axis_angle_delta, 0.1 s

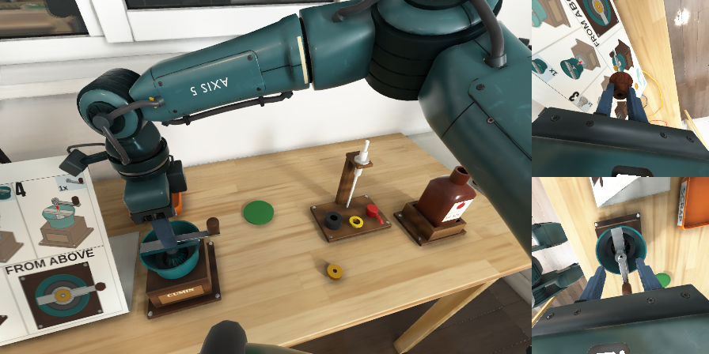R 390 111 173, -1 0 -100, 99 17 -1, 54. L 327 432 251, 13 20 -97, -84 54 0, 23. Base. Head -8 41. Camera 113 -11 500, 75 -10 -66, -14 -99 0

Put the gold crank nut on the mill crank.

right position: -0.4 -3.2 1.4; rotation: 0.00 0.00 1.00 8.5
left position: 0.0 0.0 0.1; gripper: 0.0
base: 0.0 0.0 0.0
